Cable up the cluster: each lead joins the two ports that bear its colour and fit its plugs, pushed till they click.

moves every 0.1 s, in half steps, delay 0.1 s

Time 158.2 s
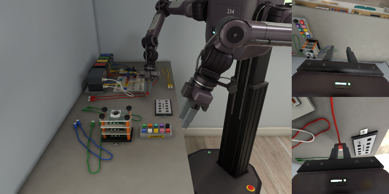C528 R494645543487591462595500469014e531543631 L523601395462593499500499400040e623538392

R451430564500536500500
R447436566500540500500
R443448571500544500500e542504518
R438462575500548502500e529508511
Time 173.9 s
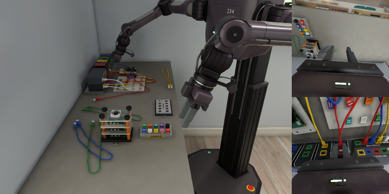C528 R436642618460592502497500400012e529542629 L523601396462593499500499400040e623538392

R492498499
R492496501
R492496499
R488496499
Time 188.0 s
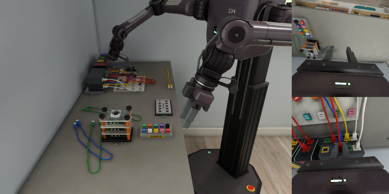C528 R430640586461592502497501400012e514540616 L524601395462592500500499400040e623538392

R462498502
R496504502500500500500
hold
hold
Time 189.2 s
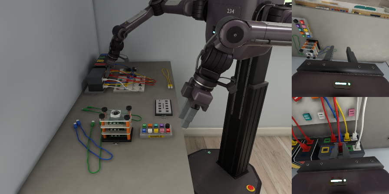C528 R430640586461592502497501400012e515540617 L523601395462593499500499400040e623538392

R502498500500500500500
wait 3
R502498502500500500510
R502498502500500500505
hold
hold
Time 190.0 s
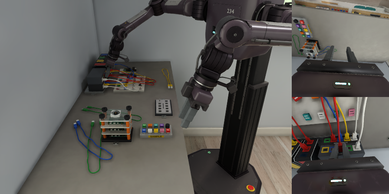C528 R430640586461592502497501400016e515540617 L523601395462593499500499400040e623538392

hold
R504498500
hold
hold
R506492499
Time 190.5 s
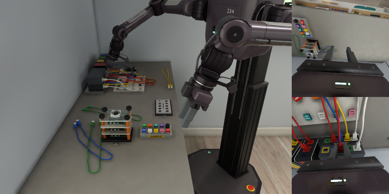C528 R430640586461592502497501400017e515540618 L523601395462593499500499400040e623538392

R514478500
R528460501499502494509
R549440503498510482500
R569438503497518470500
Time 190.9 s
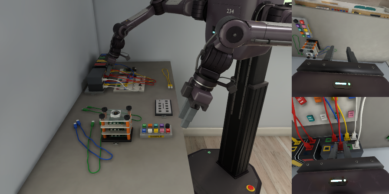C528 R433636586463593502496501400017e518540620 L523601395462593499500499400040e623538392

R591458504493524454500
R607480506490530445500
R614494508488532443500
R614508508486532445500
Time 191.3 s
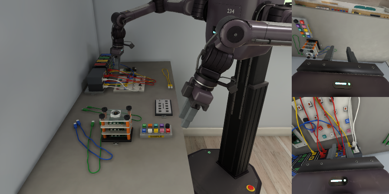C528 R452626587493600501479500402026e519538621 L523601395462593499500499400040e623538392

R610524508482530450500e500504498
R597542508484524460500
R567564507489516473500
R539574504494508485500
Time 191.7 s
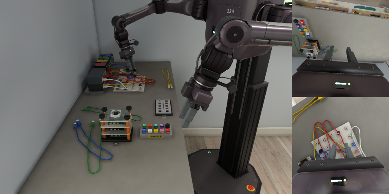C528 R474631588528595487458500409026e520539622 L523601396462593499500499400040e623538392

R516560498497504494500
R506538499498502498500
hold
R504500500
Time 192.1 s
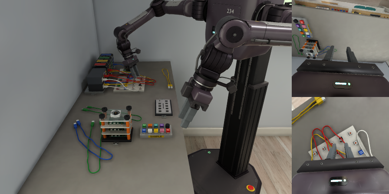C528 R479645589534592483454500411026e517542620 L523601395462593499500499400040e623538392

hold
hold
R498502504503508506473
R497504508505518510500
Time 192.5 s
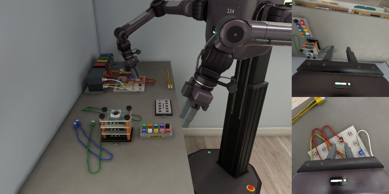C528 R479645589533593482454500411026e518542621 L523601395462593499500499400040e623538392

R499504510507520509500
R497504510507520509500
R497504508505518510500
R499504506505514508500
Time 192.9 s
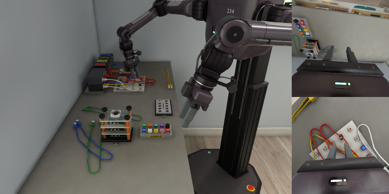C528 R478647591525595483442501418018e522542624 L523601396462593499500499400040e623538392

R500502504505510506500
R500502502
R504510500
R508518495
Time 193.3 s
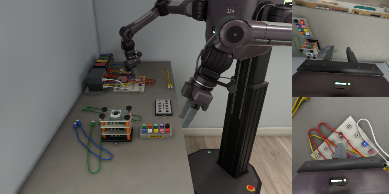C528 R478648592520597484436500423000e524543626 L523601395462593499500499400040e623538392

R508522495
R508524495
R508524495
R508520497
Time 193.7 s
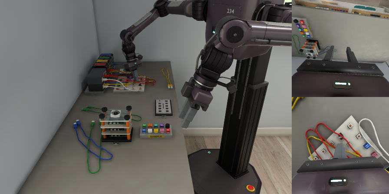C528 R479653591520597484436500423000e523543625 L523601395462593499500499400040e623538392

R508510495
R510502495
R509498493
R509498493
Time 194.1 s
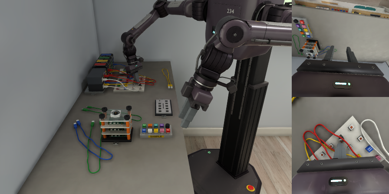C528 R480656590520597484436500423000e523544625 L523601395462593499500499400040e623538392

R509498493
R508496495
R502484500
R496470504
